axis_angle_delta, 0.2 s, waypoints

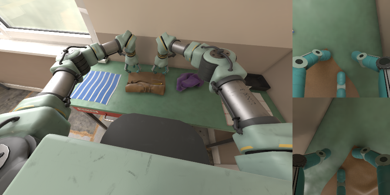R 674 13 759, 24 2 -97, -97 -7 -24, 47, tips 0 -31 147, 27 16 146, -28 16 146. L 652 205 758, 20 4 -98, 96 19 20, 46, tips 0 31 146, 27 -15 146, -28 -16 146. Base. Head 10 56. Camera 96 13 1249, 55 10 -83, 17 -99 0

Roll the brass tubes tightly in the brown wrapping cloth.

right position: -0.3 0.3 -0.2; rotation: -0.90 -0.30 -0.31 0.2; gripper: 3.8; thumb: 0.0 0.5 0.0; index: -0.3 -0.2 0.0; middle: 0.3 -0.2 0.0
left position: -0.2 -0.5 -0.3; rotation: -0.92 0.38 -0.04 0.1; gripper: 3.9; thumb: 0.0 -0.4 0.0; index: -0.3 0.1 0.0; middle: 0.3 0.2 0.0
base: 0.0 0.0 0.0
